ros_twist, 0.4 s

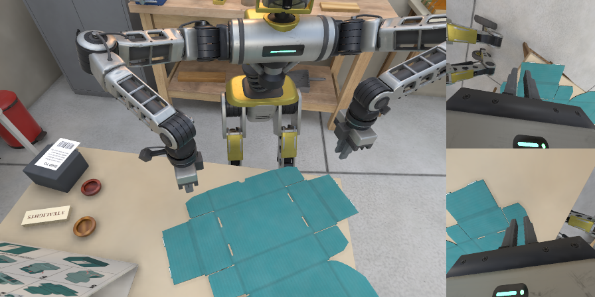R 403 -285 91, -1 0 -100, -98 -18 1, 14. L 329 159 105, 0 1 -100, 99 14 0, 14. Base. Camera 785 -211 681, -65 4 -76, 6 100 -1

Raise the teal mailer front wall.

right_twist: {linear: {x: 0.077, y: -0.058, z: -0.067}, angular: {x: 0.00, y: 0.00, z: 0.21}}
right_gripper: {position: 0.014}
left_twist: {linear: {x: -0.010, y: -0.166, z: -0.096}, angular: {x: 0.00, y: -0.01, z: 0.31}}
left_gripper: {position: 0.014}
cmd_vel: {linear: {x: 0.000, y: 0.000}, angular: {z: 0.000}}
